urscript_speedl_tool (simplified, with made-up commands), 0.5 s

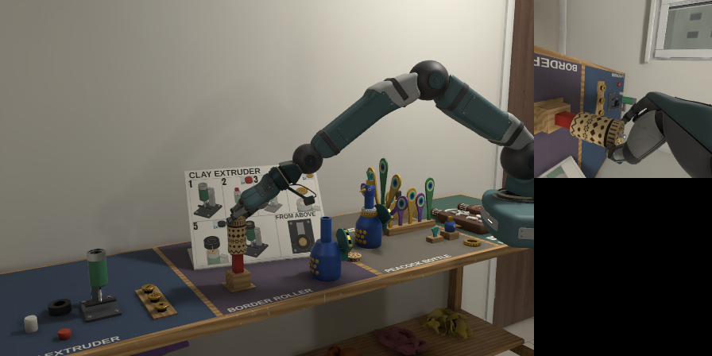R -84 343 1229, -57 68 47, -63 0 -77, 27, tips 15 17 125, 15 73 126, 6 45 63. Base. Camera 1328, 0 19 98, 100 2 0

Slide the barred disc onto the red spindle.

speedl(in_tool([0.007, 0.000, 0.007, 0.01, 0.00, 0.00]), a=5)
rq_move(172)
set_thumb([-0.002, -0.036, 0.004])
set_index([-0.003, 0.034, 0.004])
set_middle([0.000, 0.000, 0.000])
set_base([0.000, 0.000, 0.000])
